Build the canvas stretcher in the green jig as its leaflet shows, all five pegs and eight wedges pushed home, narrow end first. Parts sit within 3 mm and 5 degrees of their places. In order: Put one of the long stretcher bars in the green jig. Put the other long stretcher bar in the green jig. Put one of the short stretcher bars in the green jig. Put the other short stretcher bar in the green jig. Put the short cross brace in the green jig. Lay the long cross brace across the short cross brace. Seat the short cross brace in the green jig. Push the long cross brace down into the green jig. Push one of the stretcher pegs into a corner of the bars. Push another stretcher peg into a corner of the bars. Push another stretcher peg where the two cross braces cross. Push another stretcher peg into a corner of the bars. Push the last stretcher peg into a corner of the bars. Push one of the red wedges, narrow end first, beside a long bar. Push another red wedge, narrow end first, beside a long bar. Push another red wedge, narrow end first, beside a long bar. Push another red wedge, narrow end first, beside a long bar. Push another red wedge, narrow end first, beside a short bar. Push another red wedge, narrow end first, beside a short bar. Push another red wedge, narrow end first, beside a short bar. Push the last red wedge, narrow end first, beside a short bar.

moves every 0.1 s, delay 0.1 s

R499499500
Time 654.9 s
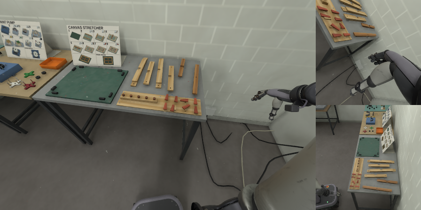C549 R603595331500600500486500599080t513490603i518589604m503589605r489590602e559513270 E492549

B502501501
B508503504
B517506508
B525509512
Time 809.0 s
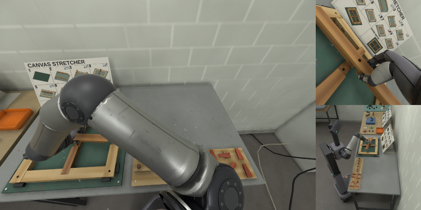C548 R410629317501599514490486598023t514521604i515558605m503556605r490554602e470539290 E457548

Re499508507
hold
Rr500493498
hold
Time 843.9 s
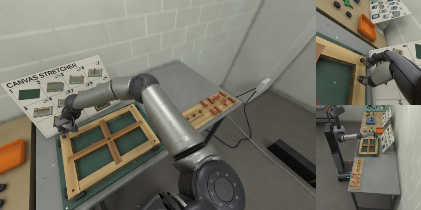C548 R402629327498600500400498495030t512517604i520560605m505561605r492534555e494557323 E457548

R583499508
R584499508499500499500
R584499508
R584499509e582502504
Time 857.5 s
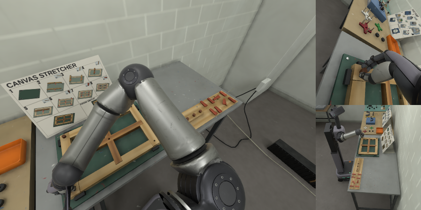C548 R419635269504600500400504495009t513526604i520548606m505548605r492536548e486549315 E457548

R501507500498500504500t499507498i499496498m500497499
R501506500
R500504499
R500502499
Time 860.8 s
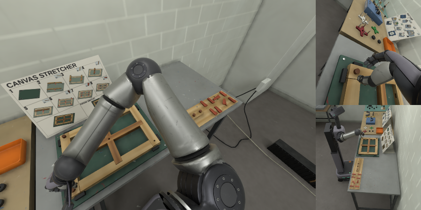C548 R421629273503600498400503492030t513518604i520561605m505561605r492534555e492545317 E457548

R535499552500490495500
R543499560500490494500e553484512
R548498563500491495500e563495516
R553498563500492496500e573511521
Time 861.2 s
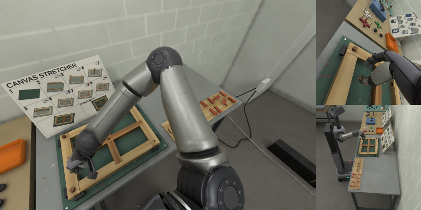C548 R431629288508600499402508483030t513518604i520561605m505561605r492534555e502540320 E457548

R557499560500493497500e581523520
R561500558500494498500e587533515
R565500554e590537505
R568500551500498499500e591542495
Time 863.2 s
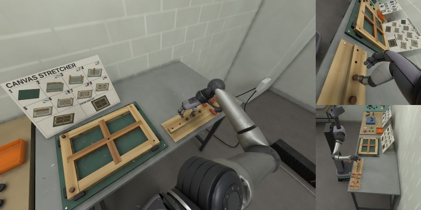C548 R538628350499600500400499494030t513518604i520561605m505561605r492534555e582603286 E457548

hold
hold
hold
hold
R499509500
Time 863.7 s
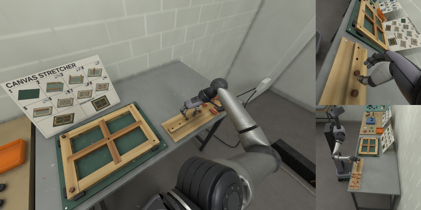C548 R539628350500600500400500494030t513518604i520561605m505561605r492534555e583603286 E457548

R498519501
R498525501
R498524501
R498517500
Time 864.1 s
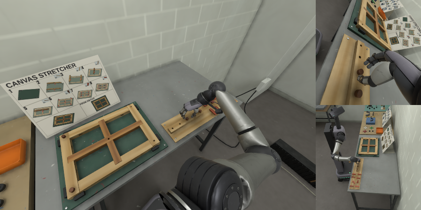C548 R539634351500600500400500494030t513518604i520561605m505561605r492534555e583604286 E457548

hold
hold
hold
hold
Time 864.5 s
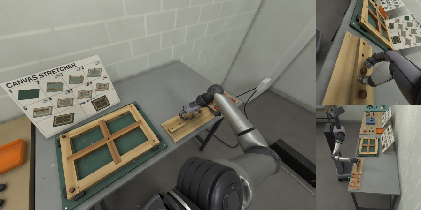C548 R539637351500600500400500494030t513518604i520561605m505561605r492534555e583604285 E457548

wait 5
Rt500504500i500496500m500495500
hold
Rt500504500i500496500m500495500
Rt500504500i500496500m500495500
Rt500504500i500496500m500495500
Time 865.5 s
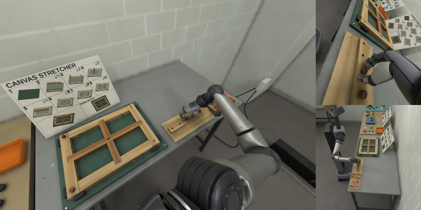C548 R539637351500600500400500494022t513521604i520557605m505556605r492534555e583604285 E457548

Rt500504500i500496500m500494500
Rt500504500i500496500m500494500
Rt500504500i500496500m500494500
Rt499502500i500496500m500499499
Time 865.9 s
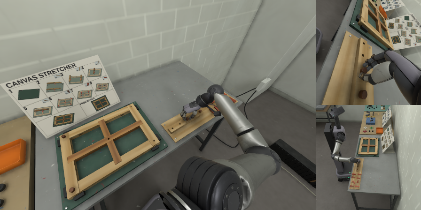C548 R539637351500600500400500494012t513526605i520552605m505550606r492534555e583604285 E457548

Rt499499500i500495500m500500499
R499500500i500495500
Rt500506499i500499500m500496499
Rt501510497i499499498m500494498r500500498
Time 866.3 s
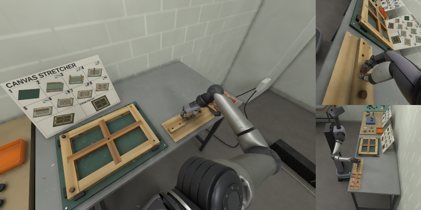C548 R539637351500600500400500494011t512525605i520548606m505550605r492534555e583604285 E457548

hold
Rt501509498i499497499r500500497
Rm499494498
Rr500500498
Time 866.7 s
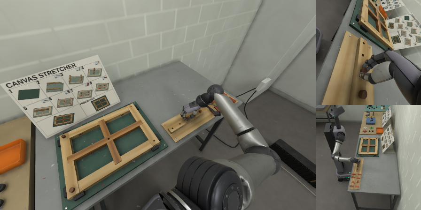C548 R539637351500600500400500494009t513527604i520549605m506549606r492534553e583604285 E457548

R499497499r500500498
R499494500e498501502
R499490500r500500498e498501502
R499487500
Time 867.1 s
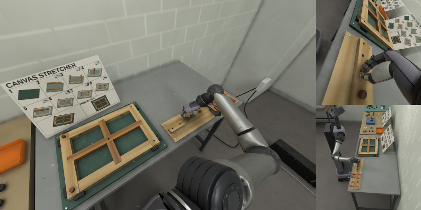C548 R539637351500600500400500494009t513527605i520549606m505548606r492534551e582604285 E457548

R499484499
R499478499i499496498r500501498
R499475499
R499474500
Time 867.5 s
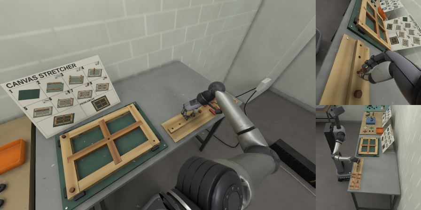C548 R539631351500600500400500495009t513527605i520549605m505548606r492535549e582603286 E457548

R499479500
R499486500
hold
hold
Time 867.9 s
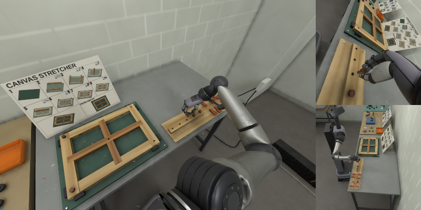C548 R539625351500600500400500494009t513527605i520549605m505548606r492535548e583602288 E457548

hold
hold
R491500497
R482500494e498503502
R465500489500500499500e497503504
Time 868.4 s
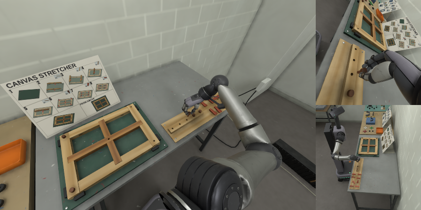C548 R538625351500600500400500494009t513527605i520549605m505548606r492535548e583602288 E457548

R448499485e496502507
R432499481500500499500
R422499477500500499500
R416500475t500510497r500501500
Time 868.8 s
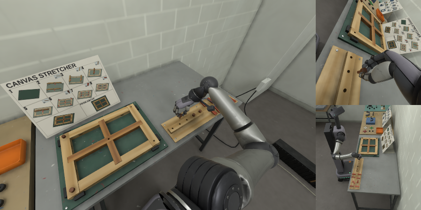C548 R522625346501600500400501495009t513527605i520549605m505548606r492535548e581601291 E457548

R414500474t500511497r500501499e488473538
R413500473500500500500i499495499e483461546
R412500473
R413500473500500499500
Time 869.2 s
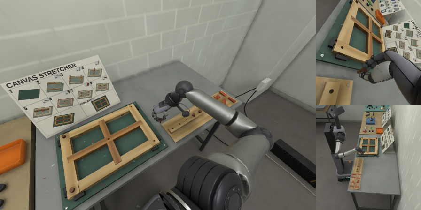C548 R495625339503600500400503494009t513527605i520549605m505548606r492536547e577589305 E457548

R414500474t500511496
R415501474501501499500
R415501474
R416501473e404438526
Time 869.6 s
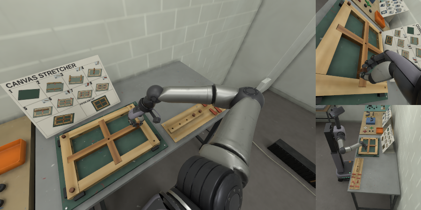C548 R468625331505600501400505495008t513527604i519549606m505548606r492536547e555558322 E457548

R419501473e408459516
R432503477499499501500e423477509
R448506482e440488504
R466510488e460496502
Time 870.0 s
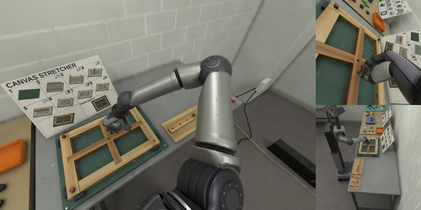C548 R447625325506600501400506495008t513527604i519549606m505548606r492536547e535548326 E457548

R481514493e475502502
R491511496t500509498i500496498
Rt500507498m500495498
hold
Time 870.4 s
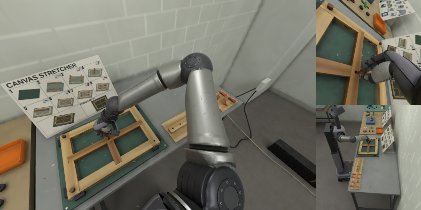C548 R439629322505600501400505495009t513527604i520549605m505548606r492536547e524548327 E457548

Rt500508498i499497499r500500501
hold
R500500499
hold
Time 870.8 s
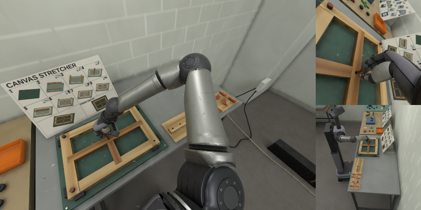C548 R438630322505600501400505495009t513527605i520549605m505548606r492536548e524548327 E457548

hold
R500500499
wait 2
R501501498501500500500
R501502497501500501500
R501502497
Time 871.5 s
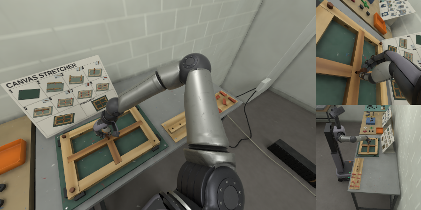C548 R439630322505600501400505495009t513527605i520549605m505548606r492536548e524548327 E457548

R500503498
R500504499
R500505499
hold
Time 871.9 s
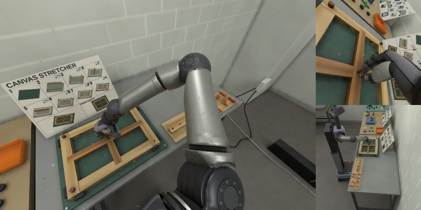C548 R439631321504600502400504495009t513527605i520549605m505548606r492536548e523547327 E457548

hold
hold
hold
R500502499501500500500
R500503498502500499500
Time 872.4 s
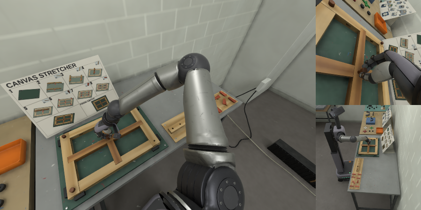C548 R439632321504600502400504495009t513527605i520549605m505548606r492536548e523548327 E457548

R500504498
R500504498502500500500
R500505499501500500500
R500505500500500500500
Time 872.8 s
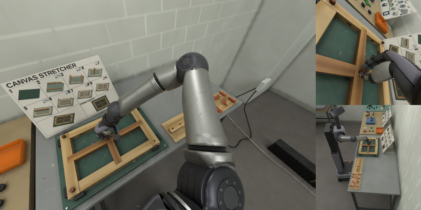C548 R439633321504600503400505495009t513527605i520549605m505548606r492536548e521547327 E457548

R499505500499500499500
R499506500498500499500
R499506499498500499500
R500506499
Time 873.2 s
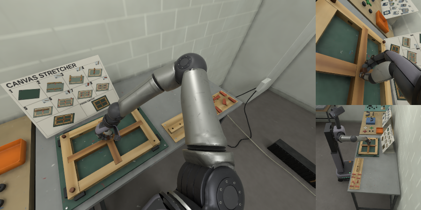C548 R439636321505600502400505495009t513527605i520549605m505548606r492536548e520548327 E457548

hold
hold
Rt500510497
Rt500511497i499496499m500495498
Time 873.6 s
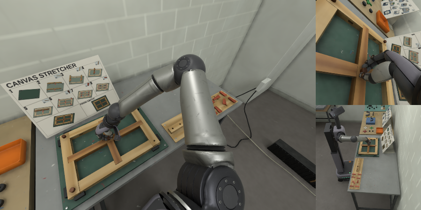C548 R439636321505600501400505494009t513527605i520549605m505548606r492536548e520549327 E457548

Rt500512497r500500499
hold
Rt500509498m500496499
Rt500503499i500499499m500498499
Rt500499500i500501500m500501500r500500501
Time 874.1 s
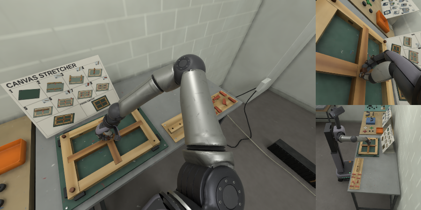C548 R439636321505600501400505494009t513527605i519549605m505548606r492536547e520549327 E457548

Rt500498500i500502500m500502500
R500502499t500497499i500504500m500504500
Rt500496499i500505500m500505500
Rt500491499i500512500m500514500r500499503
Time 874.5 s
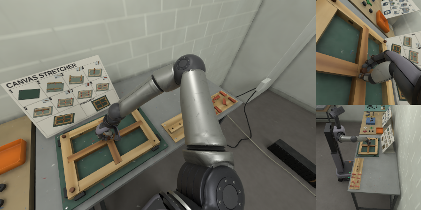C548 R439636321505600501400505494013t513524605i519550604m505549605r492536548e520549328 E457548

Rt500494500i500514501m500515500r500498505
Rt500497500i501514501m500514500r500498506
Ri501512501m500510500
R499501500m500505501r500500503
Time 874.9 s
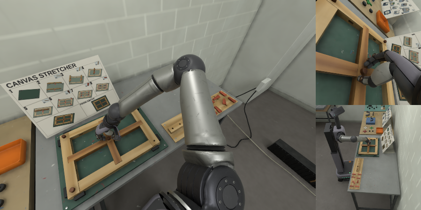C548 R439636321505600501400505494030t512517604i519559604m505562604r492534553e520549328 E457548

R499495500i501508501m500500501
R499488500m500495501
R500480499i501503501m500494500
R500475498i500495500
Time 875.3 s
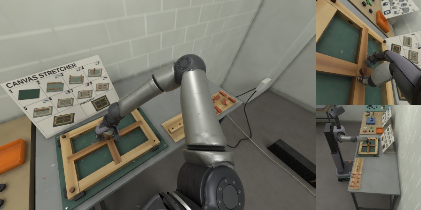C548 R439635321505600501400505494036t513518604i520568605m505565605r492534555e521548327 E457548

R500480498i499493500
R500488498i499494500m500499500
hold
hold
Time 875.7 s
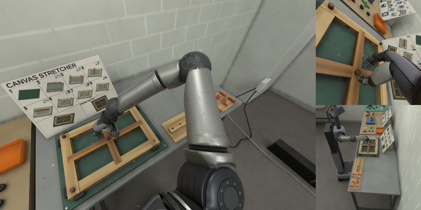C548 R439629321505600501400505494031t513518604i520562605m505561605r492534555e523546326 E457548

Ri500499500
hold
R501499499
R506499501
R514499504
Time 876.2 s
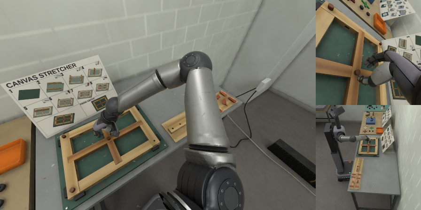C548 R439629321505600501400505494030t513518604i520561606m505561605r492534555e524546326 E457548

R531499510e537509501
R548499516500500501500e558518499
R566499521e580529493
R577499524500500501500e593543483
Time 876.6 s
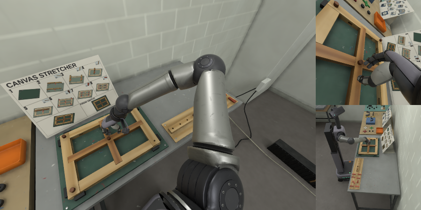C548 R452628326505600501400505495030t513518604i520561606m505561605r492534555e540550326 E457548

R580499523e596561472
R579500521499499501500e589583460
R578501521e575600449
R580501522499499501500e556599441
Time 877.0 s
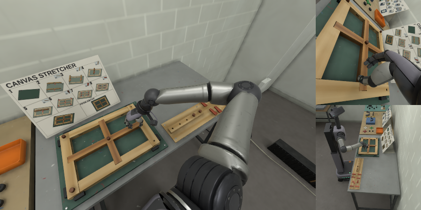C548 R474628334503600501400503495030t513518604i520560606m505561605r492534555e563565320 E457548

R584502525e539584439
R588502526e526563443
R590501527e518544451
R590501527500500499500e512529461
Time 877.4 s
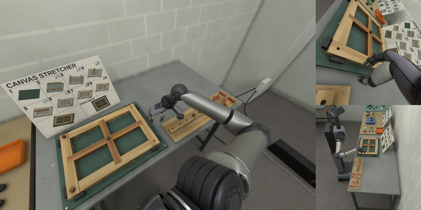C548 R503628343501600501400501494030t513518604i520560606m505561605r492534555e580597298 E457548

R589500527499500500500e509517471
R588500527e506509481
R584499526e504503489
R578499524500500500500
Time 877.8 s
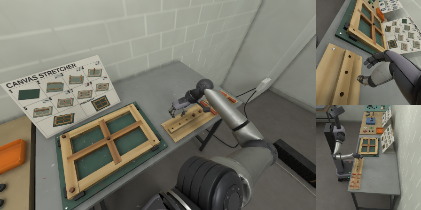C548 R528629351500600500400500494030t513518604i520560606m505561605r492534555e581602291 E457548

R563498519
R546498514
R528498509
hold
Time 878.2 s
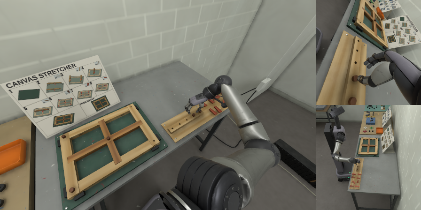C548 R548629357499600500400500494030t513518604i520560606m505561605r492534555e582600290 E457548

hold
hold
hold
hold
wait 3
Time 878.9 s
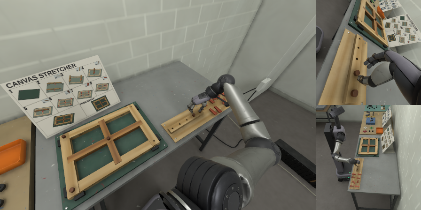C548 R549628357500600500400500494030t513518604i520560606m505561605r492534555e582600290 E457548

R498499500
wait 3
R498509500
R498519501
R499525501
R499525500
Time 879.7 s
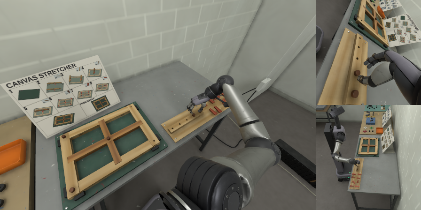C548 R549632358500600500400500494030t513518604i520560606m505561605r492534555e582600290 E457548

R499517499e498506498
R499510499
hold
R499501500500500501500
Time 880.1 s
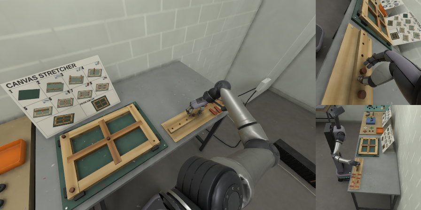C548 R549637358500600500400500494030t513518604i520560606m505561605r492534555e582602289 E457548

R499499500
hold
Rt500503500i500495500m500496500
Rt500504500i500494500m500495500
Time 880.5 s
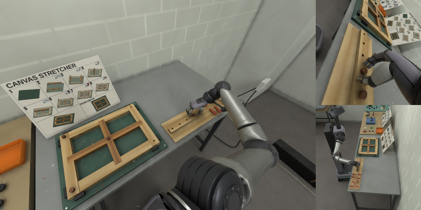C548 R549638358499600500400499494030t513518604i520560606m505561605r492534555e582602289 E457548

Ri500494500m500495500
Rt500504500i500494500m500495500
Rt500503500i500494500m500495500
Rt500504500i500494500m500495500
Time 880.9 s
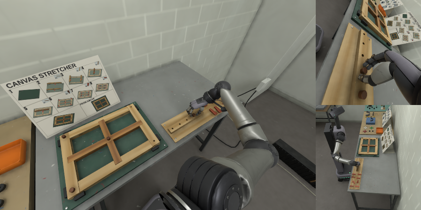C548 R549638358499600500400499494018t513522604i520553606m505554605r492534555e582602289 E457548

Rt500504500i500494500m500495500
Rt500504500i500494500m500495500
Rt500499500i500497499m500495500
Rt500501500i500497499m500499500
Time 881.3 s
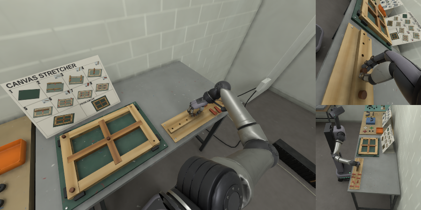C548 R549638358499600500400499494011t513525605i520548606m505550606r492534555e582602289 E457548

Rt500506498i499496498m500498498r500500499
Rt501512497i499494498m500497498r500500497
Rm500496498
hold
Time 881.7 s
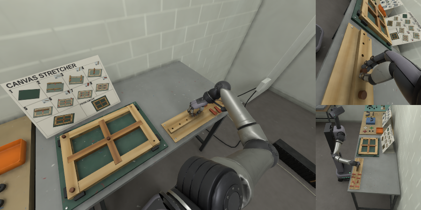C548 R549638358499600500400499494009t513526604i520546606m505549605r492534554e582602289 E457548

Rm500495498r500500498
Rr500500498
R499496499r500500498
R499492499
R499488499r500500498
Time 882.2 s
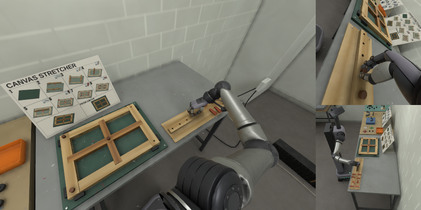C548 R549637358499600500400499494008t513527604i521546606m505549605r492534551e582602289 E457548

R499486500
R499481500
R499476500r500501498
R499474499
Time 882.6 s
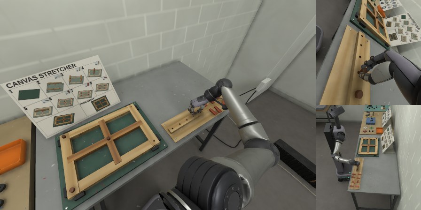C548 R549633358499600500400499494008t513527604i521546606m505549605r492534549e582601290 E457548

R499475499
R499482499
Rt502510497r500501499
hold
